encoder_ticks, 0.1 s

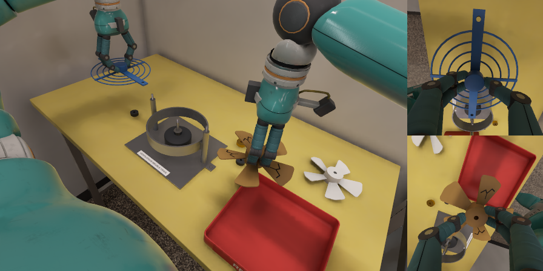R joints 135 46 -66 103 113 -101 -116, 414 -5 190, 1 0 -100, -89 -46 -1, 31, tips 0 -23 145, 12 24 146, -12 26 146. L joints 11 113 35 91 -69 104 18, 436 475 182, 1 0 -100, 100 2 1, 26, tips 0 22 145, 12 -20 146, -12 -21 146. Torso joints 350. Base. Camera 111 -101 488, 58 44 -68, 65 -76 7
3584,2573,1297,3217,3333,894,725,31,0,-23,145,12,24,146,-12,26,146,2174,3335,2450,3078,1268,3226,2249,26,0,22,145,12,-20,146,-12,-21,146,350,0,0,2048

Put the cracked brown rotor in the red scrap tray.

3544,2660,1308,3305,3337,899,715,16,0,-3,137,12,7,141,-12,9,141,2174,3336,2450,3078,1268,3227,2249,11,0,5,139,12,-6,141,-12,-6,141,350,0,0,2048
